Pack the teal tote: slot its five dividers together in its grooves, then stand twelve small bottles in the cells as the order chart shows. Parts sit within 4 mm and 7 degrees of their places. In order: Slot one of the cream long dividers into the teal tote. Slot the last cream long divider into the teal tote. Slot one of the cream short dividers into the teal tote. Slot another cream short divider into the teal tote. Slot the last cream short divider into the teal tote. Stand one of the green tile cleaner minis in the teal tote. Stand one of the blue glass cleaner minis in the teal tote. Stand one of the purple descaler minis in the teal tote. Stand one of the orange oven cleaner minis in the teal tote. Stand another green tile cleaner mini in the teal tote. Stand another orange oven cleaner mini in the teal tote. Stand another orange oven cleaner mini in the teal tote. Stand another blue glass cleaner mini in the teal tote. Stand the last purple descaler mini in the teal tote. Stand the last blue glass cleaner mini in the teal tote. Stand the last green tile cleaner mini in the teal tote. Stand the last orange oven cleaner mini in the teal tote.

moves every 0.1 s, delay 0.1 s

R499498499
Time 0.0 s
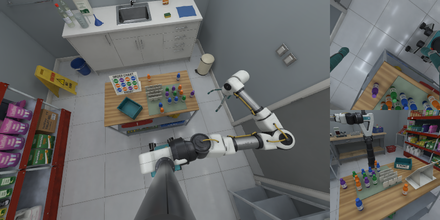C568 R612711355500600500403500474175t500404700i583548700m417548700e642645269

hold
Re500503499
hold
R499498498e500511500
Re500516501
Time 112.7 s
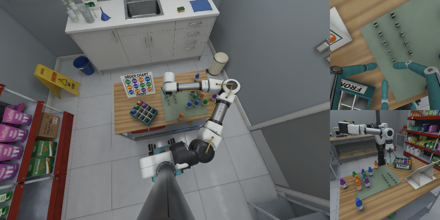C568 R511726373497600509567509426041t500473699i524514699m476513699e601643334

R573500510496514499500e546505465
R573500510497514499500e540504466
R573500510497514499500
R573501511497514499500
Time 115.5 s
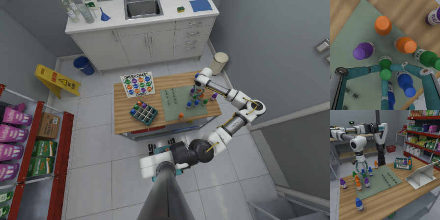C568 R574737384500600500535500406023t500484700i516509700m483509699e627651310

Rt500505498i492496497m507497498
Rt500509496i486491494m513493495
R499496498i487492495
R499488498m512493496
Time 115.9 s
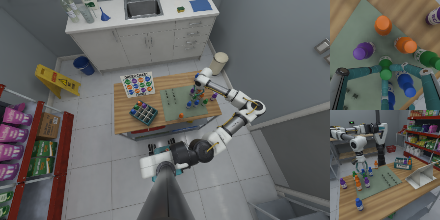C568 R574737384500600500535500406020t500486699i515509699m484509699e627651310

R497477498
R490463496
R479451494
R464448489t500509497i486492495m513493495e492484509
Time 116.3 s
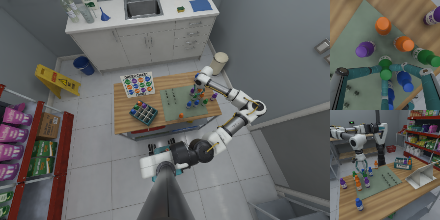C568 R573730383500600500535500406020t500486698i515509699m484509699e627649309

R451452485t500510497i484492495m515492495e487481515
R440460482t500512496i482491494m517491494e482479520
R435467481
R432473480
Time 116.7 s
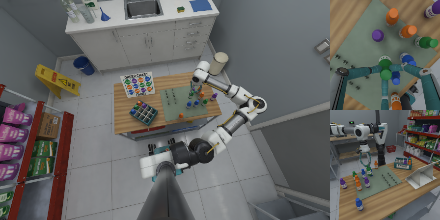C568 R560717380500600500535500406020t500486698i515509699m484509699e623644313

R430477479499500500500
R428482478
R427485479e462481531
R427488479499500500500
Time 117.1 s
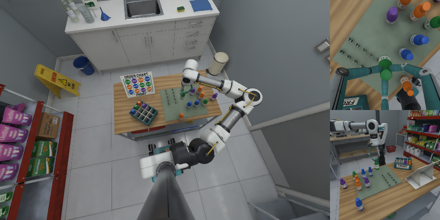C568 R538709373501600500535500406020t500486698i515509699m484509699e614637322

R427489479
R427491478
R427493478e450486527
R427493478e447486525
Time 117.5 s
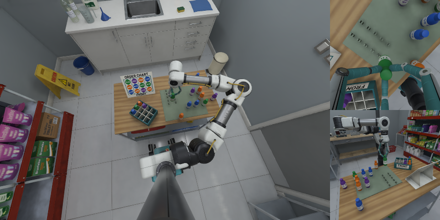C568 R512706366501600499535499406020t500486698i515509699m484509699e595631335

R427494478e443487523
R427495478499500500500e440489521
R427497478e439491518
R426497478e437492515
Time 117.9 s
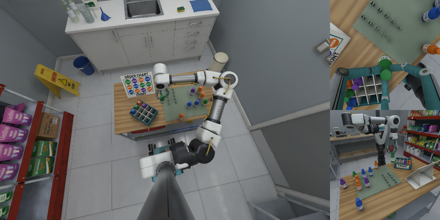C568 R489704359502600498535498406020t500486698i515509699m484509699e575626342

R426498478e436495512
R427498478e435497509
R428499478e436498505
R432500480e438500502
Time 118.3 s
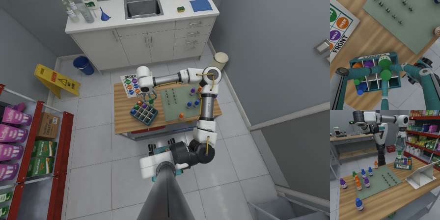C568 R466704352502600498535497406020t500486698i515509699m484509699e553624345

R439502481500500501500t500510497i482490493m518492494e446504500
R454506486e458505499
R469509490
R484507494
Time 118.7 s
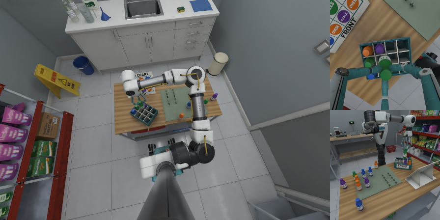C568 R449706346501600497535497406020t500486698i515508699m484509699e538625345

hold
R497500498
hold
hold
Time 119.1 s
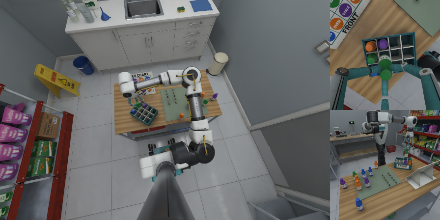C568 R446707346501600498535497406020t500486698i515508699m484509699e537626345

hold
hold
R500499498
Ri481492493
R500500498
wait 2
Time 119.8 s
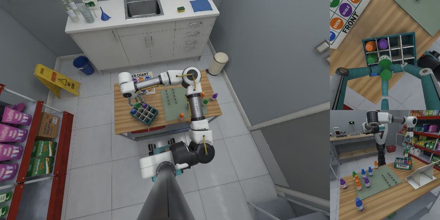C568 R446707345501600498535497406020t500486698i515509699m484509699e537626345

hold
R499507499500500499500
R499517499
R499533499
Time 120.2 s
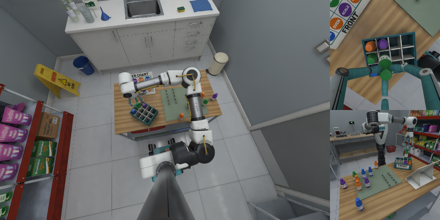C568 R446708345501600498535497406020t500486698i515509699m484509699e536626345

R499546500500500499500e495524506
R500552499e495527506
R500553499e495525505
R500547498
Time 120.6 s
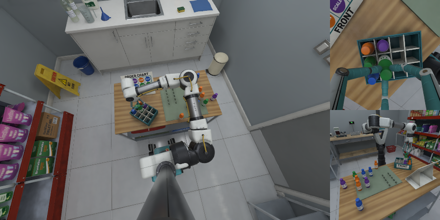C568 R446725346502600497535496406020t500486698i515509699m484509699e534635347

R500539499
R499529498
R499521499
R499512499
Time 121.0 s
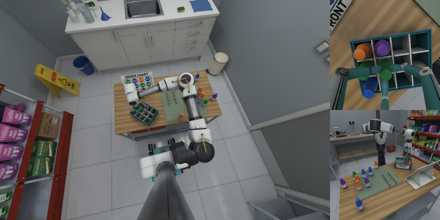C568 R446737345502600497535496407020t500486698i515509699m484509699e533641348

R499505499501500500500m519491493
hold
hold
hold
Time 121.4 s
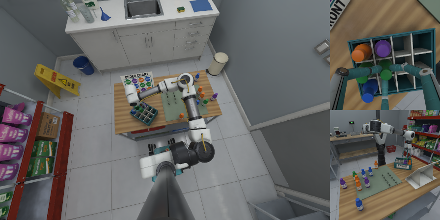C568 R446738346502600498535497406020t500486698i515509699m484509699e533642348

R500500499t500507498i486493495m514494495
Rt500502500i495498499m505498499
Rt500499500i501500500m499500500
Rt500499500i501501500m499501500
Rt500498500i501501500m498501500
Rt500498500i502501500m498501500
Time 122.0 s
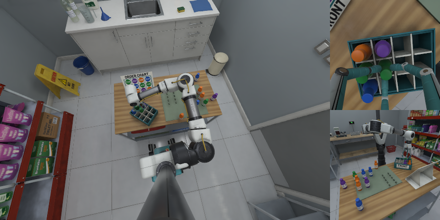C568 R446738346502600498535497407024t500484699i517510699m482510699e533642348

R499500499t500493500i505503500m495503500
Rt500490500i506504500m494504500
Ri505503500m496502500
hold
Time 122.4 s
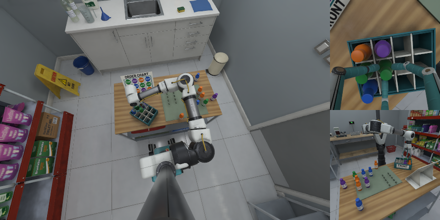C568 R446738346502600498535497406038t500476699i522513700m477513699e533642348

Rt500498501
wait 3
R500496498
R500485499
R504473500
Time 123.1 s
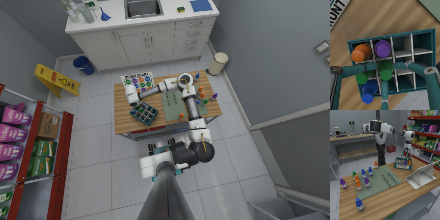C568 R446738346502600498535497407041t500472700i523514700m476513699e533642348

R520468504e523481500
R540471510e542481501
R557480514e559486501
R566489516e564494500
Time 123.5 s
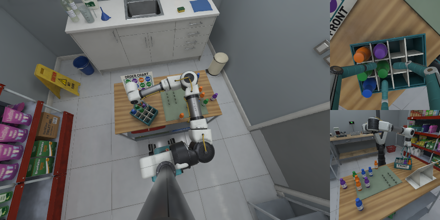C568 R451730347502600498535497406041t500472700i523514700m476513699e540637348

R569495517e567498497
R569498517500501500500e568499493
R569499517e566502490
R569500516e566502486
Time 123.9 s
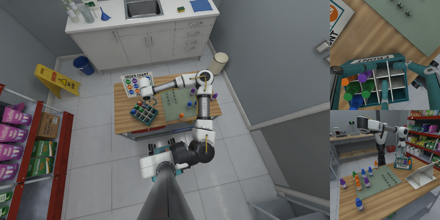C568 R472727353502600498535498406041t500472700i523514700m476513699e561635348

R569499517
R569499517
R569499517501501500500
R569499517e559506473
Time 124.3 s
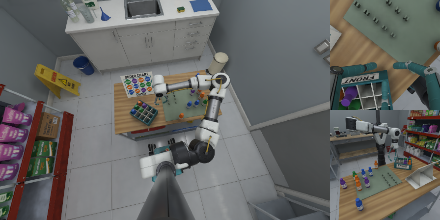C568 R497728360501600498534498406041t500472700i523514700m476513699e587637341

R569499517
R569499517
R569499517
R569499517
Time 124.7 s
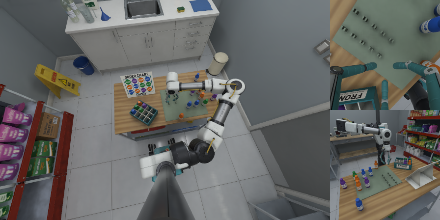C568 R519728367501600499534499406041t500472700i523514700m476513699e604639331

R570499517e545510464
R570500517501501500500e539509465
R569500517
R569500517
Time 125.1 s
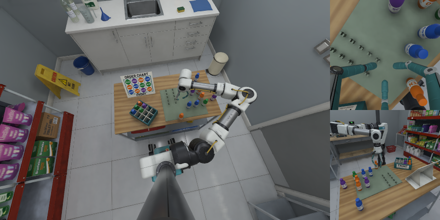C568 R539728372500600499534499406041t500472700i523514700m476513699e615642323

R569500517
R569500517
R569501517
R569501517501501499500
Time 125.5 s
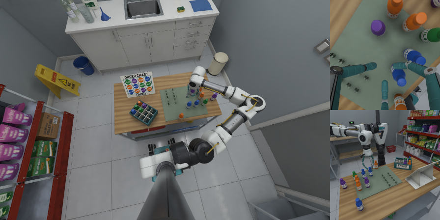C568 R564728379500600499533499406041t500472700i523514700m476513699e626646311

R567502516e514507478
R563503515e511504483
R551504512
R537505509500500500500
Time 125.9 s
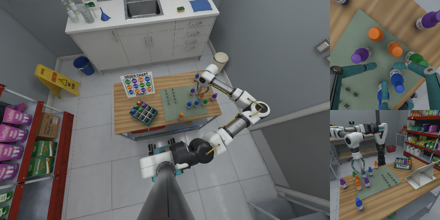C568 R583729385500600500532500405041t500472700i523514700m476513699e629648306

R521504504
R510502501
hold
hold
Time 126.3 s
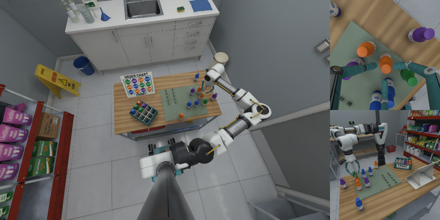C568 R593731387499600499532500405041t500472700i523514700m476513699e631649303

R499498499
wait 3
R498498499
hold
hold
R499508499t500506500i496497500m504498501
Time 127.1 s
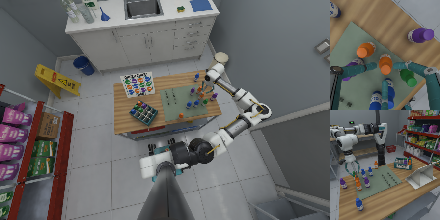C568 R593731387500600500532500405041t500472700i523514700m476513699e630649304

R499517498
R499519498t500506500i496497500m504498500
R499515498t500506500i496498500m505497500
R499508498t500506500i495498500m505497500
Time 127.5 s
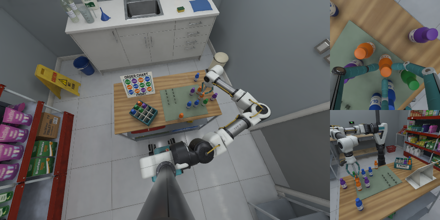C568 R592736387500600499532499405031t500479700i519511700m480511700e630650304

Rt500506500i496498500m505498500
R499500499t500506500i495497500m505497500
Rt500503499i496498499m504498499
Rt500508497i490494496m510494496
Rt500513495i483490493m517490493
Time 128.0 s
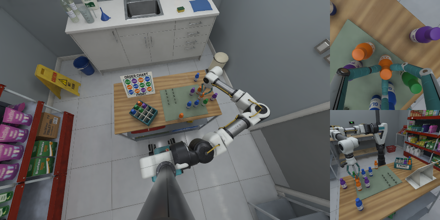C568 R593737387500600499532500405021t500485700i516509700m485509700e630650304

R499498499t500514495i482489493m518490493
R499496499t500511496i485491494m515492494
R499488499t500509497i487493495m512493495
R498478498
R494462497
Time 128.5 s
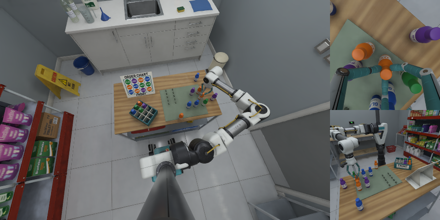C568 R593737387500600499532499405020t500486699i516509699m485509699e630650304

R488449494m513493495
R476442491t500510497i486491495m515492495
R465442488t500511496i484490494m517491494e495483505
R452449484t500513495i482489493m518490493
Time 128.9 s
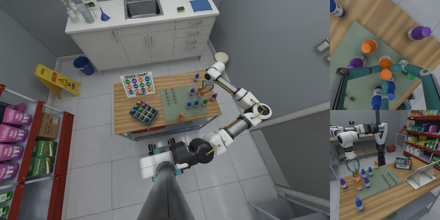C568 R588721386500600500532500405020t500486699i515509699m485509699e630647304

R444457481
R437467478
R434474477t500512496
R431481477e482483521
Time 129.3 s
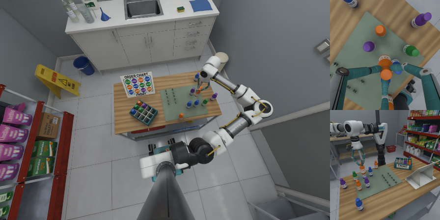C568 R570708380500600500532500405020t500486699i515509699m485509699e626641309

R430486477499500500500e479481523
R429490476
R430493476
R430495476
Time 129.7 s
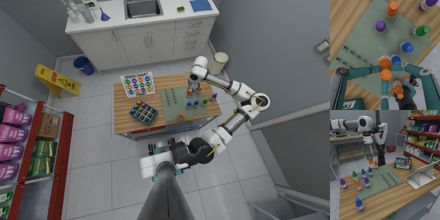C568 R548704373501600499532499405020t500486699i515509699m485509699e618635317

R429497475e467484528
R429498475e462483529
R429499475499500500500e459483529
R429499476e456483528
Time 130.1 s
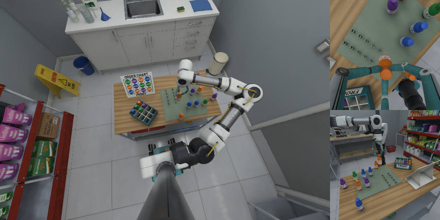C568 R529703366501600499532499405020t500486699i515509699m485508699e609630324

R429499476e451485528
R429499476i481490493m519491493e449486526
R429498475e447488524
R429498476e444489522
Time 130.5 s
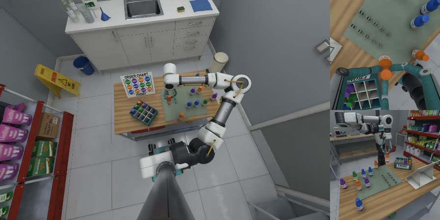C568 R504703357501600498532498405020t500486699i515509699m485509699e588623336

R429498476e442490519
R429499476499500501500e440491516
R429499475e438492513
R430499475
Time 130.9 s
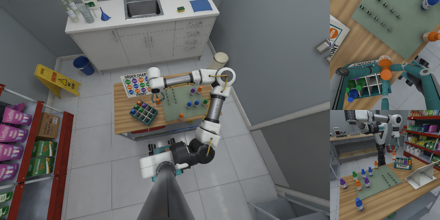C568 R484703351501600498532498405020t500486699i515510699m485509699e573620340

R430500475
R430501476e434498504
R430502476500500500500
R435503478
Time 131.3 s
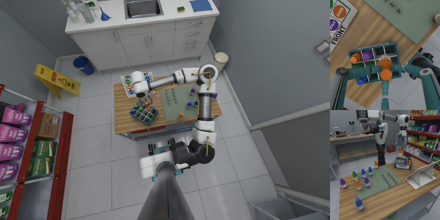C568 R459704342501600497532497405020t500486699i515510699m485509699e546618343

R442505479
R456507484e459507497
R469508489e473505497
R483506493
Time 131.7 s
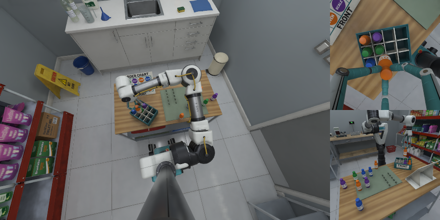C568 R442706336502600497532497405020t500486699i515510699m485509699e531620342

hold
hold
Rt500511497
hold
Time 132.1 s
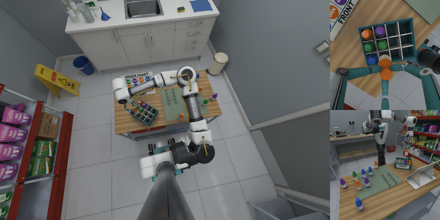C568 R440707335501600497532497405020t500486699i515510699m485509699e529620342

R499499499
hold
hold
R500500499
hold
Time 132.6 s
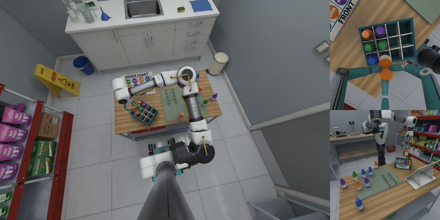C568 R439707335501600497532497405020t500486699i515510699m486509699e529620342

hold
hold
R498508498
R498518497501500499500
R498534497502500499500
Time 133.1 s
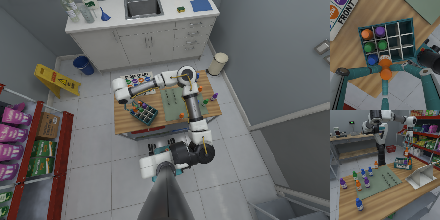C568 R439709335501600497532497405020t500486699i515510699m486509699e529622342

R498546497e489519504
R498554497502500499500
R499554497
R499548498
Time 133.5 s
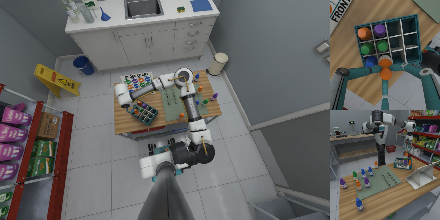C568 R439723335502600499532498405020t500486699i515510699m486509699e525628343

R500540498
R500530499
R499521499
R499512499
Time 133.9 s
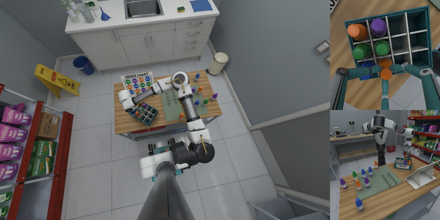C568 R439736334503600499532499405020t500486699i515509699m486509699e524635345

hold
hold
hold
Rt500506499i490495497m509495497
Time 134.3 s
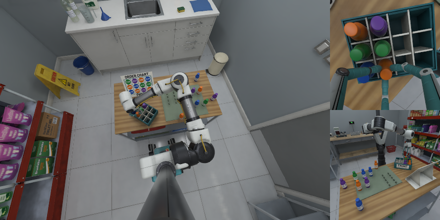C568 R439738335502600500532499405020t500485699i516509699m486509699e524636345

Rt500501500i499500500m500500501
Rt500499500i501501500m499501500
Rt500498500i501501500m499501500
Rt500498500i501501500m498501500
Rt500497500i502501500m498501500
Rt500491500i507504500m493504500
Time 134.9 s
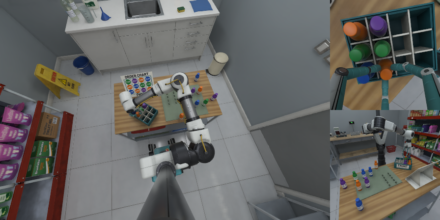C568 R439739335502600500532499405025t500483699i518511700m484510700e524636345

Rt500491500
Rt500493500i504502500
Rm498501500
hold
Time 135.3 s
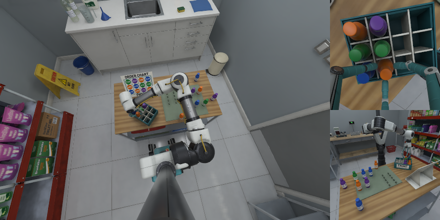C568 R439739335502600500532499405042t500473700i524514700m477514700e524636345

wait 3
R499498499
Re500496499
R500491499
R501479499
R511468504
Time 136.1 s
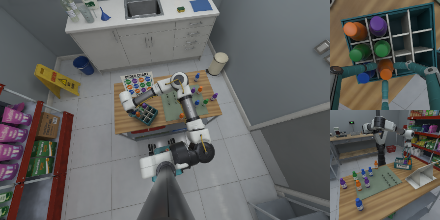C568 R439737335502600500532499405042t500473700i524514700m477514700e524634344

R529465512
R546471519e551482505
R558480525e561486505
R564488527e564490503
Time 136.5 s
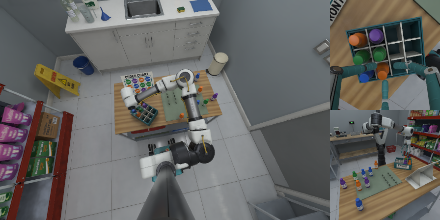C568 R447728338502600500532499405042t500473700i524514700m477514700e533629346

R566494528e567496501
R566497528500501500500e567502499
R566498528e566502495
R566499528e565504492
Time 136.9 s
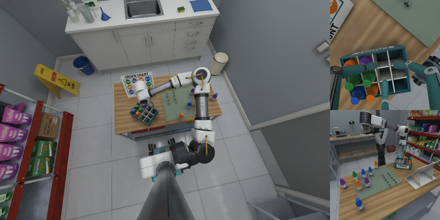C568 R469726349501600500532499405042t500473700i524514700m477514700e559627346

R566499528e563506489
R566500528e561507486
R566500528e560508483
R566499528e558507480
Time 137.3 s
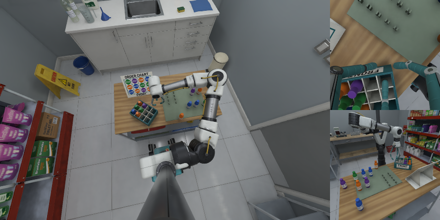C568 R488726358501600500531499405042t500473700i524514700m477514700e574629343

R567498528500501500500e555508478
R567498528e553509476
R567499528e548511476
R566500528e544513476
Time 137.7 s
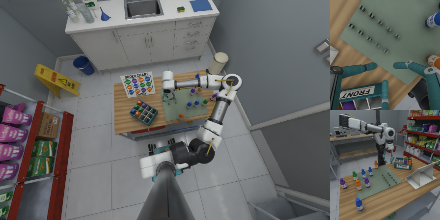C568 R509726367501600499531499405042t500473700i524514700m477514700e592631337

R566499528e541512475
R566499528e537510475
R566499528501501500500
R566498529
